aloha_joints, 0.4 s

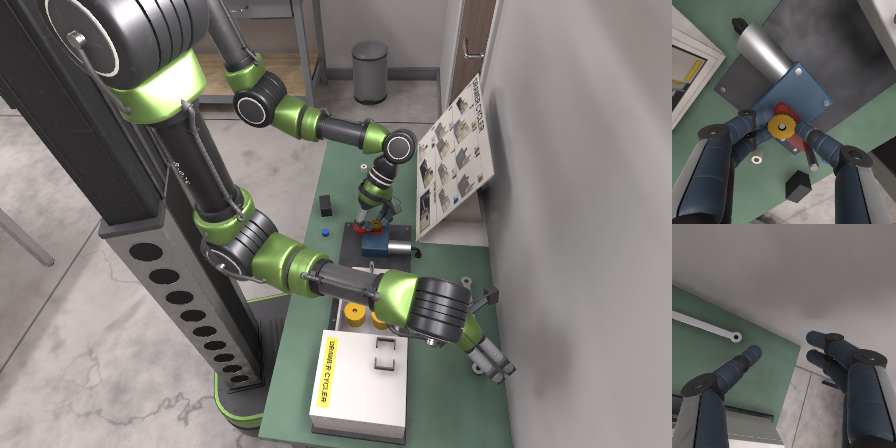R joints 38 -2 105 28 -97 32, 482 -456 195, 54 -32 -78, 12 -88 45, 48, tips 0 -33 145, 12 32 147, -12 32 147. L joints -30 8 76 32 -109 55, 389 -18 78, 0 0 -100, -93 -37 0, 22, tips 0 20 145, 12 -19 147, -12 -19 147. Torso joints 824. Base. Camera 224 -687 901, 6 64 -76, 98 -18 -8
[-0.517, 0.146, 1.321, 0.555, -1.895, 0.959, 0.17, 0.000, 0.020, 0.145, 0.012, -0.019, 0.147, -0.012, -0.019, 0.147, 0.663, -0.042, 1.828, 0.485, -1.692, 0.564, 0.38, 0.000, -0.033, 0.145, 0.012, 0.032, 0.147, -0.012, 0.032, 0.147, 0.824, 0.000, 0.000, 0.000]

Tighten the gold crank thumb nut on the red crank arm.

[-0.487, -0.033, 1.531, 0.682, -1.336, 1.734, 0.24, 0.000, 0.024, 0.145, 0.012, -0.023, 0.147, -0.012, -0.022, 0.147, 0.663, -0.041, 1.828, 0.485, -1.692, 0.564, 0.39, 0.000, -0.033, 0.145, 0.012, 0.033, 0.147, -0.012, 0.032, 0.147, 0.824, 0.000, 0.000, 0.000]
